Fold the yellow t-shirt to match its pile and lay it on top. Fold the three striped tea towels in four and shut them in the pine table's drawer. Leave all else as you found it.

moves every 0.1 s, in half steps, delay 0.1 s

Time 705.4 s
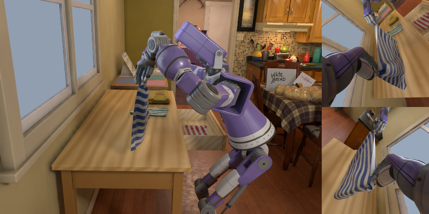C518 R480569649474597500472492404000t517542623i521557625m504556625r487552622e536575707 L482569547474597500531508405000t516457622i521441625m504442624r487445622e540565478

hold
hold
hold
hold
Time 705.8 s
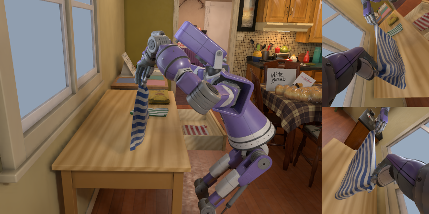C518 R480569649474597500472492404000t517542623i521557625m504556625r487552622e536575707 L482569547474597500531508405000t516457622i521441625m504442624r487445622e540565478

hold
hold
hold
hold
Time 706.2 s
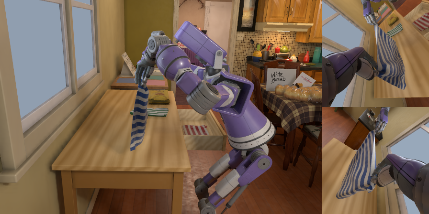C518 R480569649474597500472492404000t517542623i521557625m504556625r487552622e536575707 L482569547474597500531508405000t516457622i521441625m504442624r487445622e540565478

R498500500500506500500 L500500500500494500500
R498500500498512500500 L500500500502488500500
R498502500496518502500 L498500500504482500500
R498502500494522500500 L498502500506478500500
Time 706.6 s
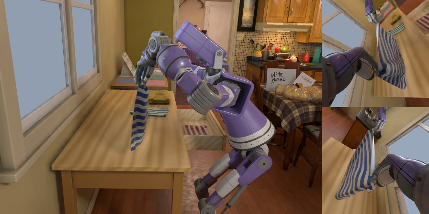C518 R480569649474597500467491406000t516542623i521557625m504556625r487552622e536575708 L482569547474597500536509407000t516457622i521441625m504442624r487445622e540565478

R496502500494524500500 L498502500506476500500
R496502500494524500500 L498502502508476500500
R498502500494524500500 L496500502506476500500
R498502500492526500500 L496500502506474500500
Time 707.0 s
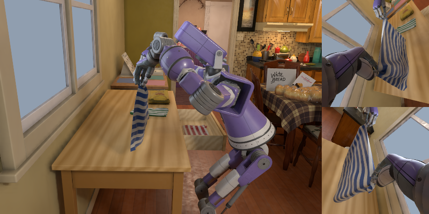C518 R479570649474597500450487415000t516542623i520556625m504557625r487552622e539575709 L481570547475597500553514416000t516457622i521441625m504442624r487445622e542565476

R498500498492526500500 L498500502506476502500
R496502500494526500500 L498502502508476502500
R496500500494524502500 L498502500508476500500
R496502498494524502500 L496502502506474500500e506492498
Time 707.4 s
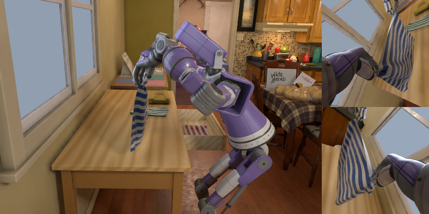C518 R479570649474597500435483426000t516542623i520556625m504557625r487552622e541575710 L481570548474597500567518428000t515457622i521441625m504442624r487445622e543565476

R498502498492524500500 L496500502506474500500
R498502500492524500500 L498500502506476500500
R498500500494524500500 L498502502506476500500
R496500498494524500500e504492502 L498502502506476500500
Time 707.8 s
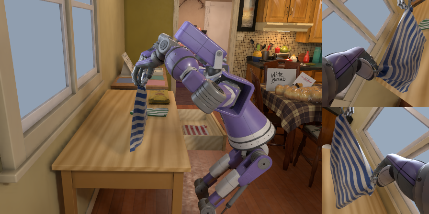C518 R478570648474597500424479439000t516542623i520556625m504557625r487552622e542575711 L480570548474597500579521442000t515457622i521442625m504442624r487445622e544564476

R496500498494520500500 L496500502504480500500
R498500500496514502500 L498500500504486502500
R500502502498508500500
hold
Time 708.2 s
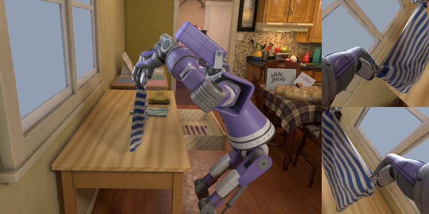C518 R478571648474596500417477448000t516542623i520556625m504557625r487552622e543574711 L479570548474596500584523451000t515457622i521442625m504442624r487445622e543563476

R500500500
hold
hold
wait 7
R490498504500500502500 L488498504
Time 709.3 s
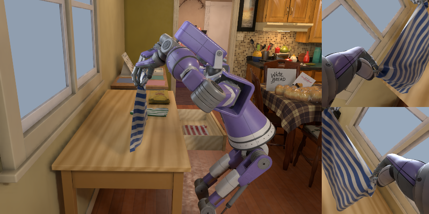C518 R478571648474597500417477449000t516542623i520556625m504557625r487552622e543574711 L480571548474596500584523451000t515457622i521442625m504442624r487445622e543563476

R476494508502498504500 L476494510498500502500
R460494514502496506500 L460494514498502506500
R450492518502496508500 L450494518498504508500
R446494518502496510500 L444494518498506510500
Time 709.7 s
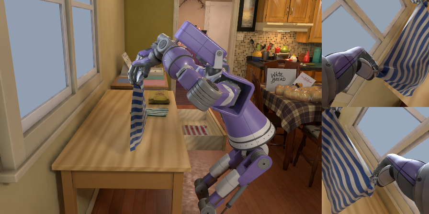C518 R470569651470595500419475447000t516542623i520556625m504557625r487552622e540575710 L472569551471596499583525450000t515457622i521442625m504442624r487445622e538563479

R444494518502496510500 L444494518498506510500
R442496518502496510500 L444496516498504510500
R442496516502494510500 L442498516498504510500e476496518
R444498516502494510500 L442500514498506510500
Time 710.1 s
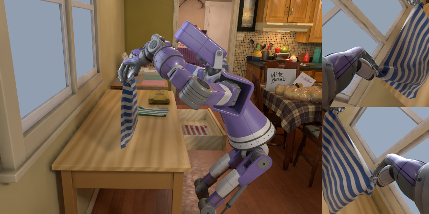C518 R458568654464593500423470443000t516542623i520556625m504557625r487552622e536576708 L460568554465593499579529446000t515457622i521442625m504441624r487445622e532562484

R444500514502496510500 L444498514498506510500
R442500514502496510500 L442500514498504510500
R442502512502496508500e480500486 L442504512498504508500
R442504512502496508500 L440504510498504508500
